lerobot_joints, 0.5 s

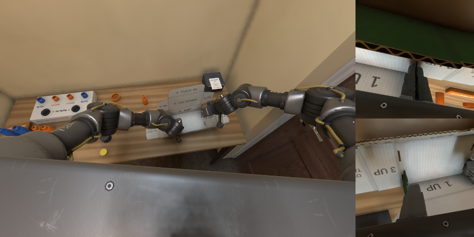R joints 62 26 -102 83 -35 -22 108, 541 -116 105, 28 32 -90, -46 87 16, 0. L joints 46 8 -100 69 -30 -67 141, 512 78 27, 56 17 -81, -30 95 0, 2. Torso joints 917. Base. Head 4 62. Camera 110 4 833, 47 3 -88, 7 -100 0
{"right_j1.pos": 61.5, "right_j2.pos": 26.3, "right_j3.pos": -101.9, "right_j4.pos": 83.5, "right_j5.pos": -34.9, "right_j6.pos": -22.4, "right_j7.pos": 107.8, "right_grip.pos": 0, "left_j1.pos": 45.8, "left_j2.pos": 7.6, "left_j3.pos": -100.3, "left_j4.pos": 69.3, "left_j5.pos": -30.3, "left_j6.pos": -66.9, "left_j7.pos": 141.0, "left_grip.pos": 2, "t1.pos": 916.5, "forward.pos": 0.0, "left.pos": 0.0, "turn_left.pos": 0.0, "pan.pos": 4.1, "tilt.pos": 62.1}

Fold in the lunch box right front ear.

{"right_j1.pos": 60.4, "right_j2.pos": 37.2, "right_j3.pos": -106.0, "right_j4.pos": 95.7, "right_j5.pos": -34.0, "right_j6.pos": -23.2, "right_j7.pos": 99.9, "right_grip.pos": 0, "left_j1.pos": 46.0, "left_j2.pos": 7.3, "left_j3.pos": -101.5, "left_j4.pos": 67.1, "left_j5.pos": -29.1, "left_j6.pos": -63.7, "left_j7.pos": 140.3, "left_grip.pos": 0, "t1.pos": 915.4, "forward.pos": 0.0, "left.pos": 0.0, "turn_left.pos": 0.0, "pan.pos": 4.0, "tilt.pos": 62.1}
